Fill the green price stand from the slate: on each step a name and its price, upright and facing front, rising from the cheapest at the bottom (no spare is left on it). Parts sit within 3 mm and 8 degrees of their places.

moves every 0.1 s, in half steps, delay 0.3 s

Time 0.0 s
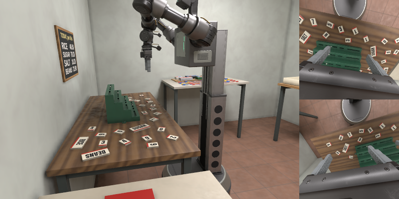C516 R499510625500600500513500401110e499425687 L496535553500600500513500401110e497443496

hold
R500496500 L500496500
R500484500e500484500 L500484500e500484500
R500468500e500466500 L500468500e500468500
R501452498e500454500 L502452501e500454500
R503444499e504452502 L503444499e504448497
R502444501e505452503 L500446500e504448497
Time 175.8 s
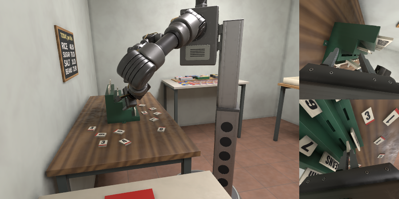C516 R465574542486593466598517506007e500484616 L458577509452554569479416550062e490518399

R491512500501498503500e497500489
hold
hold
hold
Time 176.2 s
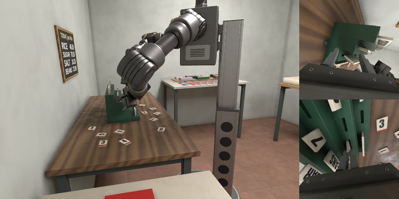C516 R460577542483593467595524518007e499484613 L458577509452554569479416550062e490518399

R500502500
R500506500
R500510500
R504510497502500501500
R507508495
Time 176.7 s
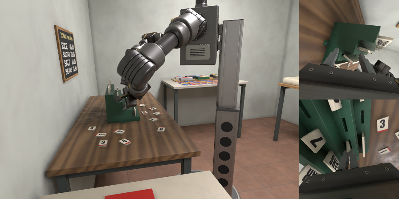C516 R460577542483593467595524518007e499485613 L458577509452554569479416550062e490518399

R508506493502500496500
R505508496501500494500
R498506495501500489500
R496506495501500485500
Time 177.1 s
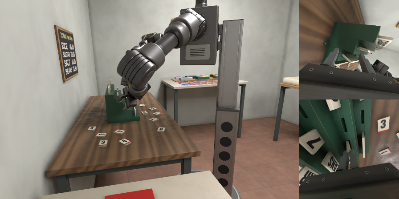C516 R460579541482593467595524518007e499486612 L458577509452554569479416550062e490518399

R496504495500500482500
R495506497499500484500
R496506498498500486500
R496508498498500486500
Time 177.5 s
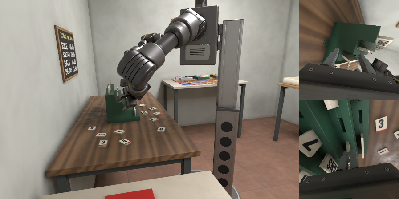C516 R460580541491595469597515518007e498486607 L458577509452554569479416550062e490518399

R496506498497500485500
R496506500498500487500 L500500500
R498504499497500492510
R498504499499500497508
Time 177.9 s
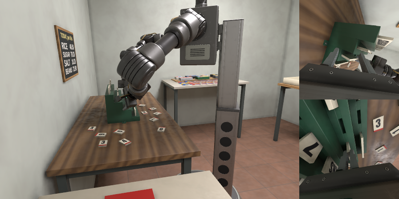C516 R459582541501595468598505518007e497488602 L458577509452554569479416550062e490518399

R500504500
hold
hold
hold
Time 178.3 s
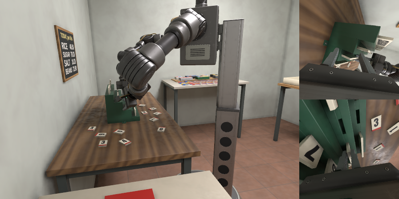C516 R458582541506594467598500518015e497489600 L458577509452554569479416550062e490518399

R500490500
R502480501
R502460501
R505446503497500501500
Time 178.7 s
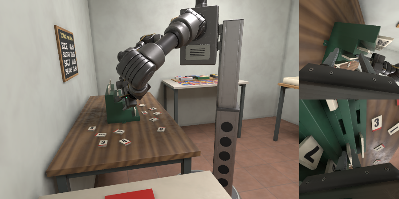C516 R458582541506594467598500518015e497488600 L458577509452554569479416550062e490518399

R516446508492504503500
R529458518486508506500
R543480525478516511500
R554500530473522513532e553538632
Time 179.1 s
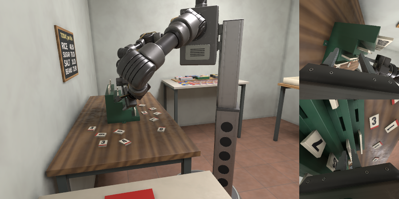C516 R459574541505594466598501518015e497483606 L458578509452554569479416550062e490518399

R564518533468532513500e568558633
R569526536468538510500e586578629
R576532540469546508500e604594620
R577536547471552508500e618596607
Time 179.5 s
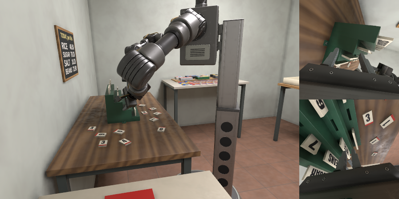C516 R468571546493588452599511504025e507489631 L458578509452554569479416550062e490518399

R580544555474560502500e628594592
R577548560478560500500e633588574
R573554563482560495500
R565558561486556493500
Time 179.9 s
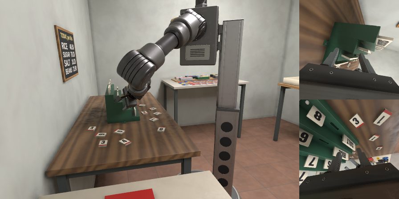C516 R483578555469575442594514468047e530508653 L458578509452554569479416550062e490518399

R554560553490546493500
R545560544494536495500
R532554530496526495500
R519548519497516496500
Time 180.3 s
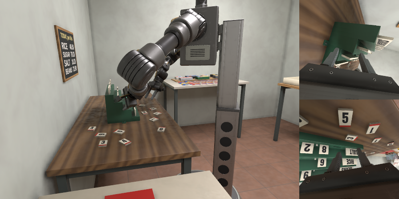C516 R498589568449570450573504431047e555523662 L458577509452554569479416550062e490518399

R508534511499508497500
R503524504
R500510500500502500500
hold
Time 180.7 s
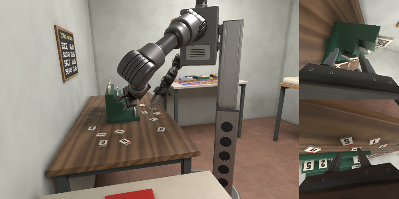C516 R504599574444571457560500420047e565530662 L458577509452554569479416550062e490518399

hold
hold
R499514497e494504495
R499526497500498500500e494508490
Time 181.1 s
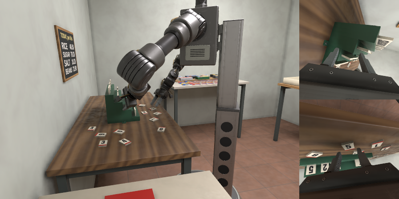C516 R504601574443571458559500419047e565531661 L458577509452554569479416550062e490518399

R499528497e498512490
R500522500500500500480e501510494
hold
hold
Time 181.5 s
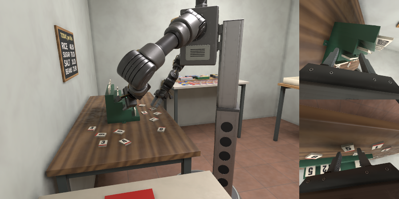C516 R504605574443571458560500420047e565532660 L458577509452554569479416550062e490518399

R500500500
R500498500
R500490500
R500478500500498500490
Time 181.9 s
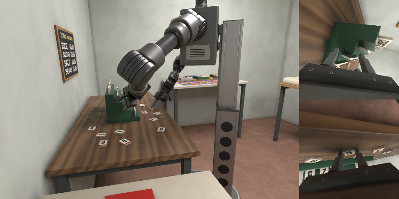C516 R504607574443571458560500420035e565533659 L458577509452554569479416550062e490518399

R496460500504494502500
R491444500511488506500
R478434500524472515500
R468436501536454521500
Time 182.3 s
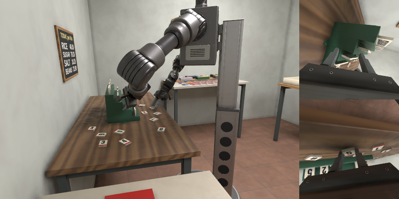C516 R503603574444571457561501421035e564531661 L458577509452554569479416550062e490518399

R458442503548442525500e421432504
R453450503552438525500
R450458505554434526500
R451464508554434526500
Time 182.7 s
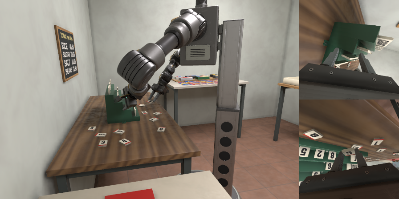C516 R498590574446573459579527444035e554520663 L458577509451554569479416550062e490518399

R450468510555436524500
R448470513557434525500e424430469
R448474513558434523500
R444476516559434522500
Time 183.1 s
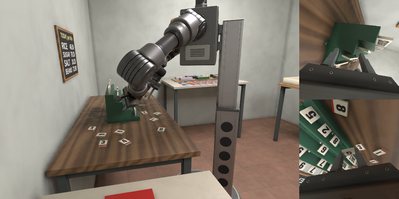C516 R487582575450579464584554500035e538507660 L458577509452554569479416550062e490518399

R444478516558434519500
R445480519556436518500
R444482520559434517500e446438456
R442484520560434515500
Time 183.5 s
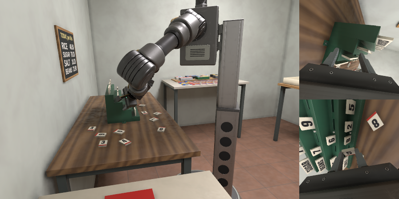C516 R476577578452584474561553559035e525493654 L458578509452554569479416550062e490518399

R441486519559436513500
R441492519558438510500
R443498518553444507500
R450506514545452505500
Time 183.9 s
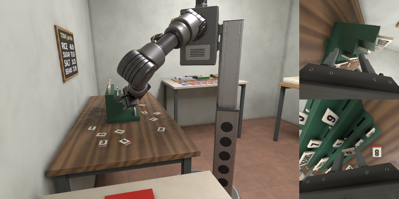C516 R464574582452587487519525595035e515482644 L458577509452554569479416550062e490518399

R456514511534464504500
R461520506524476501500e476500460
R471520503513486500500e484502471
R485514499506494501500
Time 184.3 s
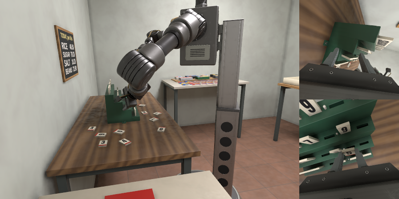C516 R453575585451587498484493599035e508478634 L458577509452554569479416550062e490518399

R496508498
R500504500
hold
hold
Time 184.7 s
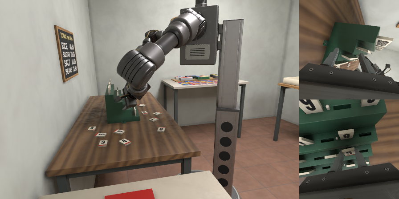C516 R449578585451587501478486597035e506479630 L458578509452554569479416550062e490518400

hold
R500502500
R500506500
R500510500
R499508497499500502500
R497506496
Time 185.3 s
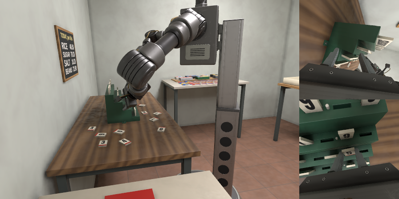C516 R449578586450587501478486597035e506479630 L458578509452554569479416550062e490518400

R498506495498500504500
R500506496499500506500
R504506497496500512500
R504504500493500514500
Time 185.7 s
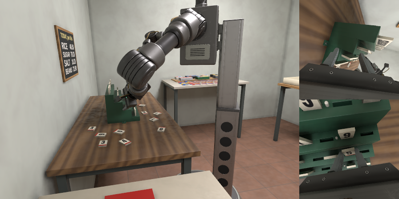C516 R449580585450586501478487597035e506481629 L458577509452554569479416550062e490518400

R506504501492500516500
R506504501490500515500
R506506501488502514500e525530538
R506506501486502513500
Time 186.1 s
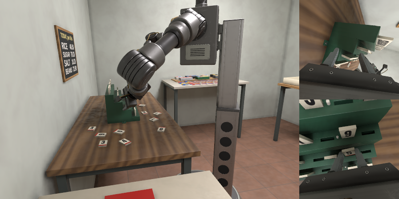C516 R449581585443582498480488597035e508484634 L458577509452554569479416550062e490518400

R505506503486500513500e535542541
R504504502487500511500
R504504502488500510500
R503504504492500507510
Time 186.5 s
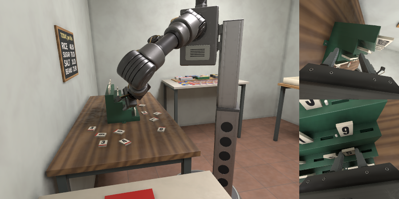C516 R450582585435575492482494598035e514491641 L458578509452554569479416550062e490518399

hold
hold
hold
hold
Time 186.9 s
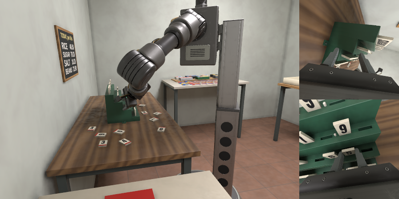C516 R451583586430571487482500598035e518495645 L458577509452554569479416550062e490518399

hold
hold
hold
hold
R508494502 L494498495497500501485
